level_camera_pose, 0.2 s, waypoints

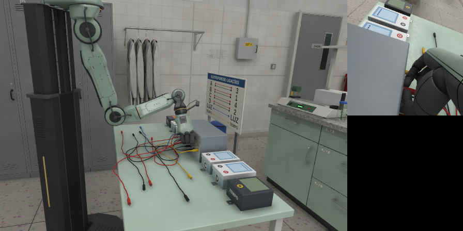R 106 454 1155, 22 96 18, 5 17 -98, 0, tips 19 43 128, 25 67 131, 8 54 75, -13 52 67. Base. Camera 528, 1 25 97, 100 -3 0
R527613539522596518505517402000t500500500i500500500m500500500r500500500 B500500500

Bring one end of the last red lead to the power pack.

R526613539522596518505517402000t500499500i500501500
